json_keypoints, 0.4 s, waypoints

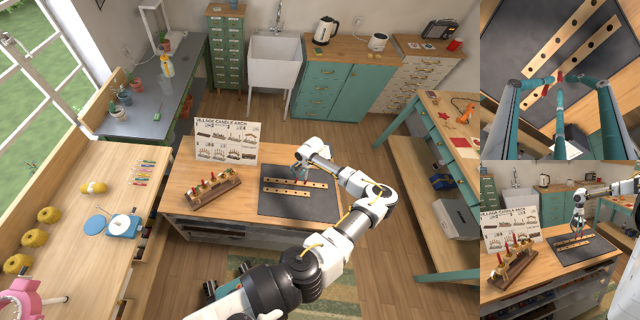R 456 -597 106, 0 0 -100, 97 -25 0, 26, tips 0 -19 200, 17 10 200, -17 10 200. Base. Camera 52 -28 1177, 51 -23 -83, -40 -91 0
{"arm": {"points": [456.6, -596.6, 226.4, 433.8, -590.9, 106.5, 478.2, -602.3, 106.3], "thumb": [0.0, -19.0, 200.0], "index": [16.7, 10.0, 199.7], "middle": [-16.8, 10.0, 199.8]}, "base": [0.0, 0.0, 0.000]}

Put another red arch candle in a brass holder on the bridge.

{"arm": {"points": [455.8, -596.5, 196.1, 433.6, -591.2, 76.0, 478.5, -602.7, 76.2], "index": [16.5, 10.3, 199.6], "middle": [-16.9, 10.1, 199.7]}, "base": [0.0, 0.1, 0.000]}
